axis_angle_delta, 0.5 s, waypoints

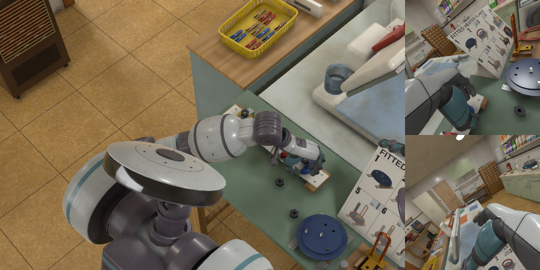R 618 -284 1386, 43 77 -47, 87 -50 -2, 119, tips 21 -14 152, 30 130 154, 6 130 155. L 629 10 913, 0 0 -100, -75 67 0, 47, tips 22 -24 153, 34 -91 155, 8 -91 155. Camera -258 -520 2547, 39 44 -81, 68 -73 -6

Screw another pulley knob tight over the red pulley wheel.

right position: 0.0 0.0 0.0; thumb: 0.0 0.0 0.0
left position: -7.7 -4.0 -3.6; rotation: 0.00 0.00 1.00 33.8; gripper: 4.6; thumb: 0.0 0.0 0.0; index: 0.0 0.0 0.0; middle: 0.0 0.0 0.0
